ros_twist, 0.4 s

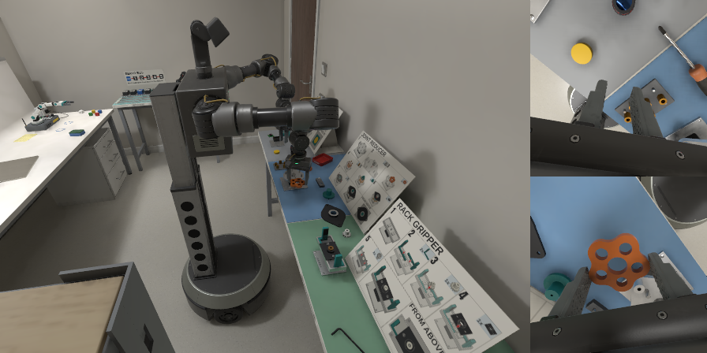R 415 -130 102, 0 0 -100, -88 47 0, 71. L 421 284 117, 0 0 -100, 58 -82 0, 29. Base. Camera 167 -1154 818, 8 83 -55, 99 -12 -4

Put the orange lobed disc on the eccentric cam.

right_twist: {linear: {x: 0.012, y: 0.237, z: -0.012}, angular: {x: 0.02, y: -0.01, z: 0.84}}
right_gripper: {position: 0.061}
left_twist: {linear: {x: 0.000, y: 0.000, z: 0.000}, angular: {x: 0.00, y: 0.00, z: 0.00}}
left_gripper: {position: 0.029}
cmd_vel: {linear: {x: 0.000, y: 0.000}, angular: {z: 0.000}}
